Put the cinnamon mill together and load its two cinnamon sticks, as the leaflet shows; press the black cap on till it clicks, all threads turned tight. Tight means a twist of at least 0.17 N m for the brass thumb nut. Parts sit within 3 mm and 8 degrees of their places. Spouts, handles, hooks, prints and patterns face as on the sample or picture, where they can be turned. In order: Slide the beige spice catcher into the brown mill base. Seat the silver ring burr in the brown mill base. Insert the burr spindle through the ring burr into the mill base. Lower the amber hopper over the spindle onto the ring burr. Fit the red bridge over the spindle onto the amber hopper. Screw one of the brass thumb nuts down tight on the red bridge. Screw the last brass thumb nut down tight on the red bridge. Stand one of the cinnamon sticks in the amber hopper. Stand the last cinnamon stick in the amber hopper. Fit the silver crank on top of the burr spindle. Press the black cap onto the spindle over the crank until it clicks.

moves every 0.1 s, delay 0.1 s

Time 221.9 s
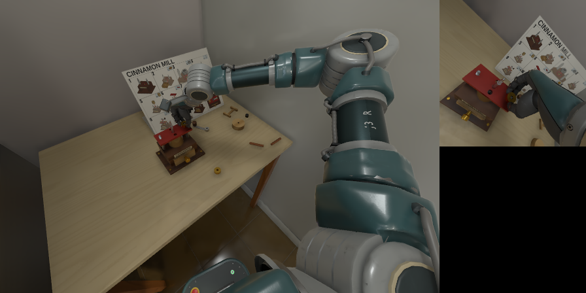C551 R466607364499600501435499576017t509531623i526560625m507564625r490541557l479541551e561539329

R500499498500526500500t514529488i495485494r500501499
R500499499500525500500
R499498498500520500500t516529488r500501499
R499498498500514499500
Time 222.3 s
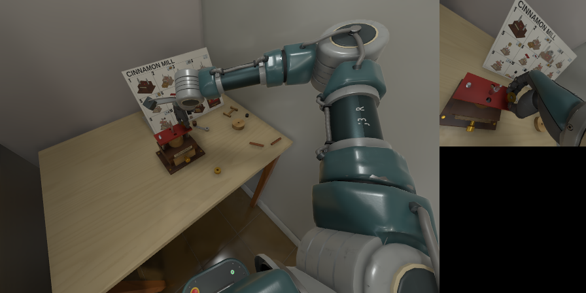C551 R466607364499600501463499593016t508532623i526561625m506564625r490543556l478541551e555537330

R500499498500508499500t519529487i495483493
R498499497
Rm499487494
hold
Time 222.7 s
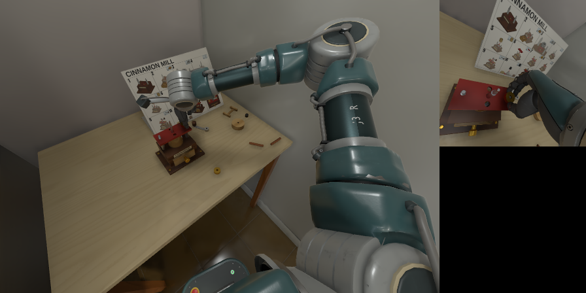C551 R466607364500600501472499596016t510531623i526563625m506561624r490543556l478542551e553537330

Rt513521493i496486495m500491496
R497498497t503506499i498495499m501498499
Rt499499500i499500500m501502500
R497498496499499500500t500499500i500501500m500502500
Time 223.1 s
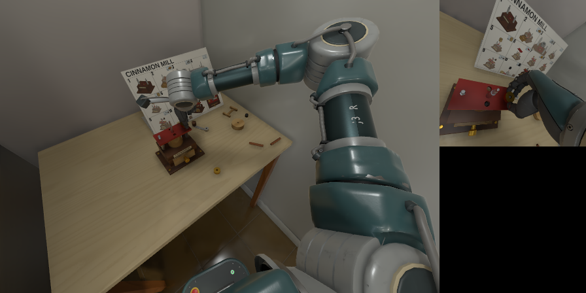C551 R466607364500600501473499596018t509530623i526564626m506562624r490543556l478542551e553537330

R498499497499496500500t501498500i500501500m500502500
R498500497500488500500t501498500i500502500m500501500
R499500498500479500500t502494500i500506499m500505500r500499502l500499502
R500500498500469500500t504493501i499507500m500508500r500498504l500499503e522505496
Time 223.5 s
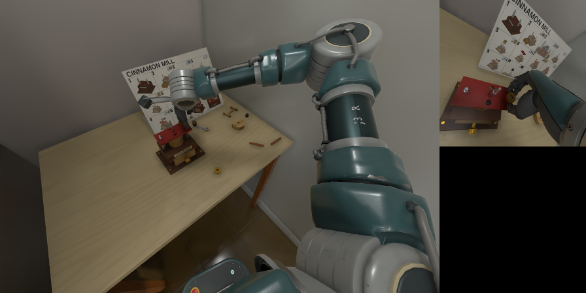C551 R466607364500600501458499591026t510527623i526567626m506567625r490543556l478541551e556538330

R500500499499462500500t504495501m500508500r500499503
R500500500500460501500i498502500m500503500r500499506l501499505
R500500500500461501500t502500500m500499500
R500499500500467501500r500500503l500500503
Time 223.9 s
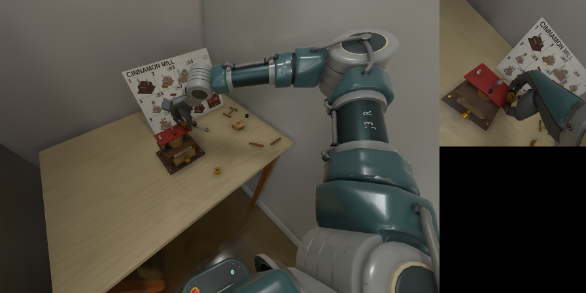C551 R466607364500600500422500562037t514522624i524572626m506574625r490541562l479540556e563540328

R499499499500473500500t501500500r500500502l500500502
R499499498501483500500r500500502
Re500501500
Rr500499501l500499501
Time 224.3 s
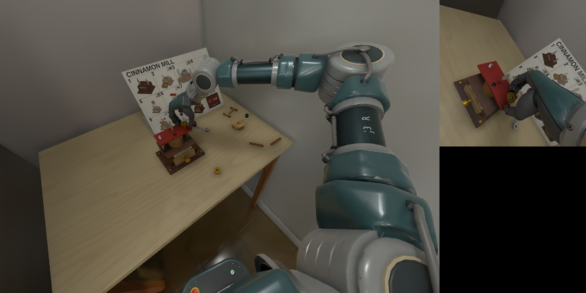C551 R466607364499600501406499534036t515522624i524572625m506572625r490541565l478540559e565545328

hold
Rt500502500i500498500m500499500
Rt500505500i500495500m500496500
R500501499i500495500
R500500499t500504500i500495500m500496500
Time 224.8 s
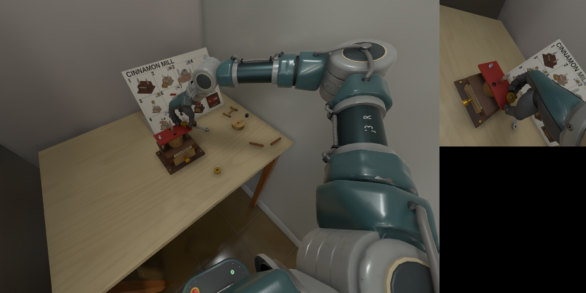C551 R466607364499600501406499534032t515524624i524570625m506570625r490540566l478539560e565544328

Rt500504500i500495500m500496500
Rt500504500i500495500m500496500
Rt500504500i500500499m500496500
R500499498500501500500t500504499i499496499m500499500
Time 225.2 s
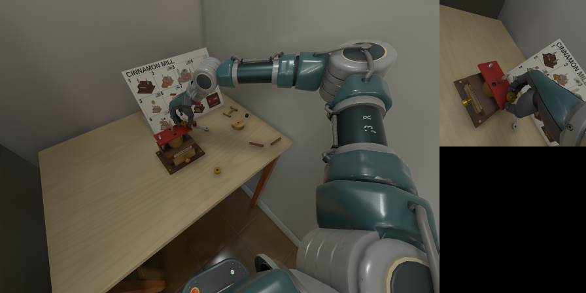C551 R466607364499600501406499534022t515528625i524565626m506565625r490540566l478539560e565544328

Rt502516495i499490497m500494497r500501498l501501498
Rt502523492i498486496m500490495r500500497
R499500499500501500500t503521493r500500497l501501497
R499499498500505500500t503521493i498487496m499489496r500500497
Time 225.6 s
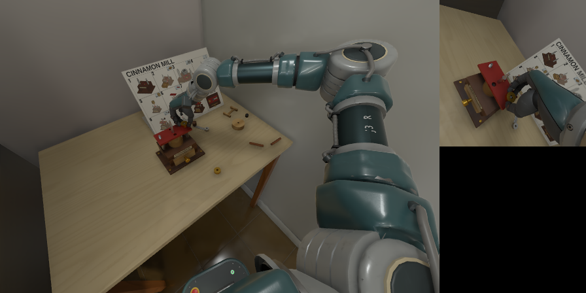C551 R466607364499600501406499535019t514530624i524564625m506564625r490540563l479540557e565544328

R499499498500511500500t503523492i498486496r500500497l501500498
R499499498500517500500t504526490i497485495m499487495r500500497l500500498
R499499499500522500500t506529488i497484495m500486494r500500497l500500498
R499499498500525500500t508531487i497483494m500486494l500500498
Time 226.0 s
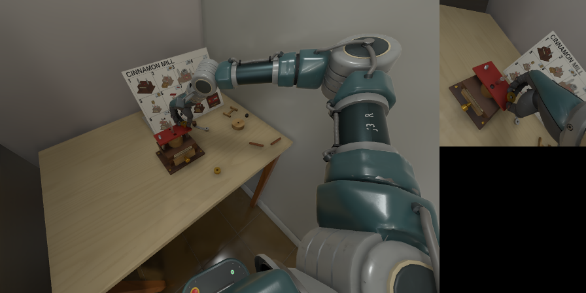C551 R466607364499600500414499551018t512531624i525564625m505564625r490540560l479540555e565542328

R499499498500526500500r500501497l500501498
R499499498500526500500t510530487l500501498e489490501
R499499499500526499500
R499499499500526499500t511530487i495485494m500485493r499501499l500501499
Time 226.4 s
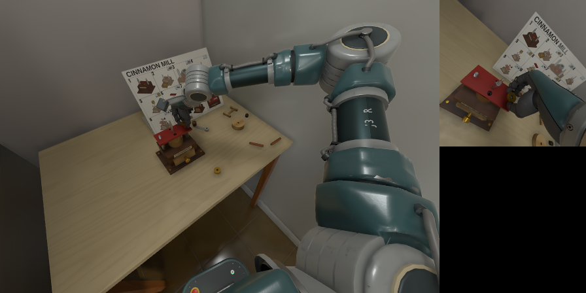C551 R466607364499600500440499580017t510532623i526561625m505565625r490541557l478541552e560537329

R500499499500526500500
R500499499501523500500t514530488m500483493r500502499l500501499
R501499499500517500500t516530487
R501499499500510499500t518530487m499483492
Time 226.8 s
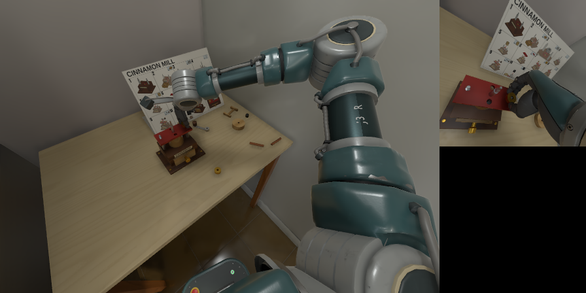C551 R466607364499600501467499594017t507532623i524562625m507565625r490543556l478542551e555536329

hold
R497499497500501500500t516530487i497481493m499488494
hold
R498499497t514525491i497485495m499490496
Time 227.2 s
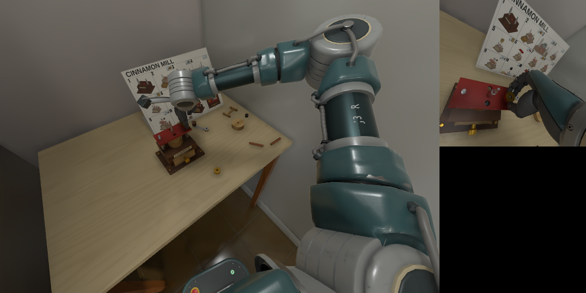C551 R466607364499600501470499595016t510532623i525563625m507562624r490543556l478542551e553536329

Rt505510498i498494499m499496499
R497498497t499500500i499501500m500501500
R498499497500499500500t500499500i499501500
R498500497500497500500t501498500i499502500m501501500
R499500498500490500500t502498500i500502500m500502500e507499498
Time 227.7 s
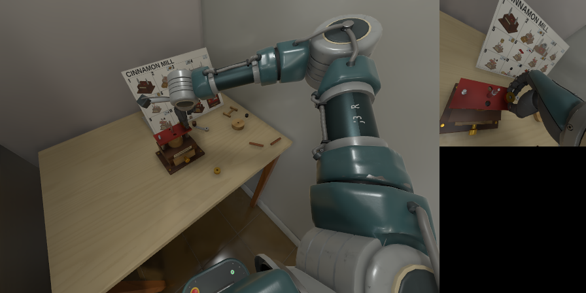C551 R466607364499600501470499595020t508530624i525566626m506564625r490543556l478542551e554536329

R499500498500481500500t502494500i500505500m500505500r500500501l500500501
R500500498500471500500t504491500i500506500m500508500r500498504l501498503
R500500499499463500500t504494500m500508500r500499503l501497504
R501499500500461500500t503498500m500503500r500498506l500499503
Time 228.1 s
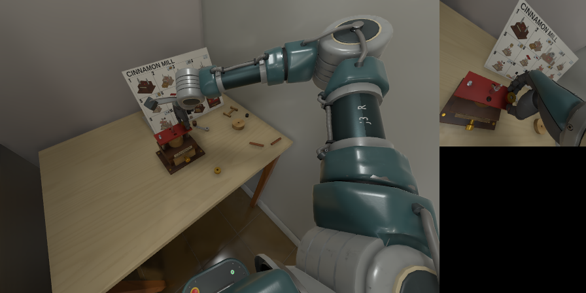C551 R466607364499600501448499585032t511524624i525570626m507570625r490542557l478541552e558536329

R500499500500462500500t502500500i499500499m500499500r500499504l500500502
R499499499501466500500r499500504l500500502
R499499500500471500500t501500501r500500502e504514502
R500499499500481500500r500500502l500500502
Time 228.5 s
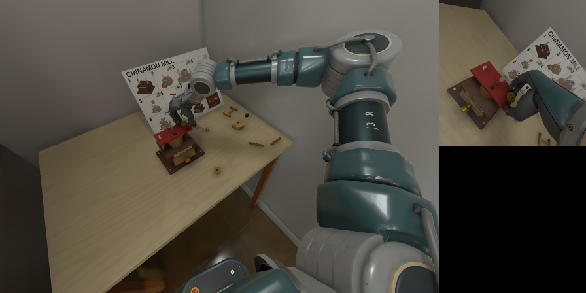C551 R466606364500600501410499544036t514521624i524572625m507572625r490541564l478540556e564542328

R500500499500491500500r500500502
Rr500500502l500500502
hold
hold
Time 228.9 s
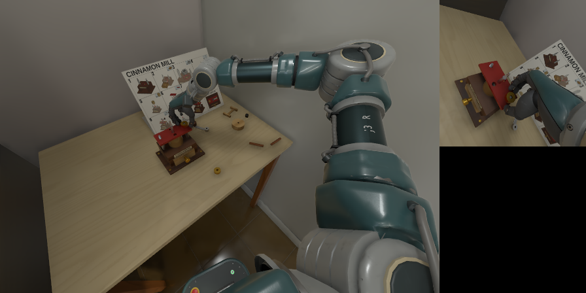C551 R466607364500600500405500532036t515521625i524572625m507572625r490541566l478540558e564544329

hold
Rl501499501
R500500499
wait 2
Ri500501501
Rt500494500i500506501m500506501
R499498498t500493499i500507500m500507500
Rt500494500
R499497498
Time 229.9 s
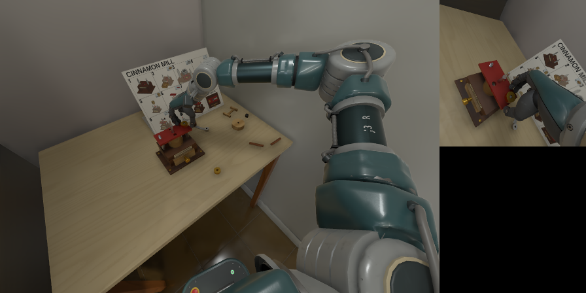C551 R466607365500600500405500532045t514517624i524577626m507577625r490540566l479539560e565544328

R500498498
R500497498
R500497499
R500494499
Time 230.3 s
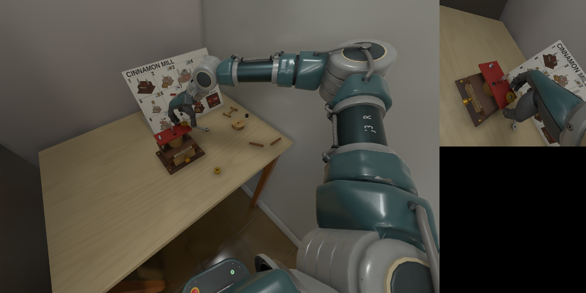C551 R466606364500600500405500532050t514514625i524579625m507579625r490540566l479539560e565544328

R500487498500499500500
R502481495500498500500
R508482489500495500500e510495495
R516490482500490500500e519500492
